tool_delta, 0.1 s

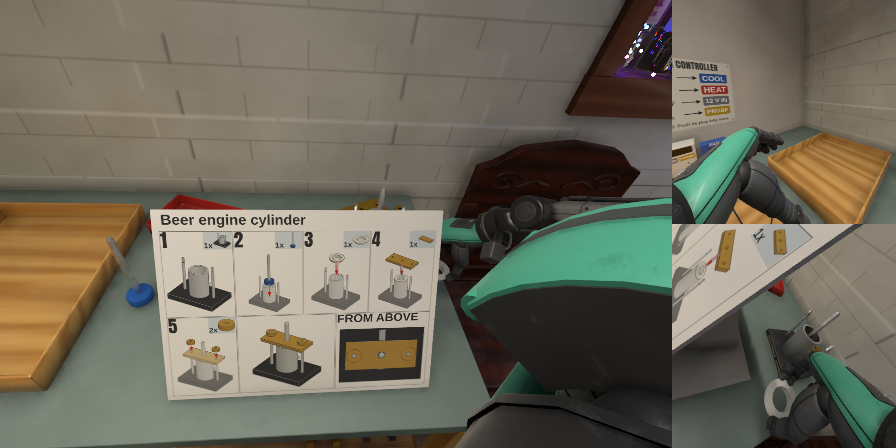R 229 475 429, -1 100 0, -74 -1 67, 50, tips 14 14 124, 24 78 125, 6 79 125, -10 43 56, -22 42 51. L -479 352 85, -9 67 73, 87 41 -27, 96, tips 15 12 123, 21 -106 124, 4 -106 125, -13 -107 122, -28 -104 102. Base. Head -41 37. Camera 555, 4 66 75, 100 -6 0

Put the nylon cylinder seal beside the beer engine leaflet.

R500497536500500500485t500512499i499495499m500493499r500499500l501499501 L500500500 B500500500
